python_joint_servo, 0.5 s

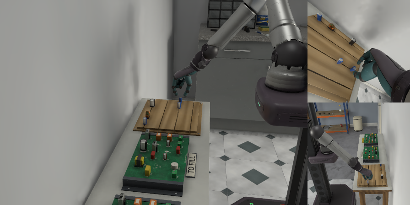R joints 80 51 43 113 -3 0 -53, 452 -252 49, 3 1 -100, 100 0 3, 14, tips 15 27 124, 16 67 125, 6 43 74, -10 40 66, -22 39 60. Torso joints 643. Base. Camera 347 1111 586, 15 -91 -39, -99 -17 -1
arm.servo_j([1.391, 0.893, 0.746, 1.980, -0.057, 0.007, -0.931])
arm.gripper.move(0.014)
arm.move_thumb(0.015, 0.027, 0.124)
arm.move_index(0.016, 0.067, 0.125)
arm.move_middle(0.006, 0.043, 0.074)
arm.move_ring(-0.010, 0.040, 0.066)
arm.move_little(-0.022, 0.039, 0.060)
torso.move(0.643)
base.move(0.000, 0.000, 0.000)

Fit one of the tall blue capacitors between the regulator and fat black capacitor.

arm.servo_j([1.385, 0.899, 0.744, 1.980, -0.059, 0.002, -0.933])
arm.move_index(0.015, 0.067, 0.125)
arm.move_little(-0.021, 0.039, 0.060)
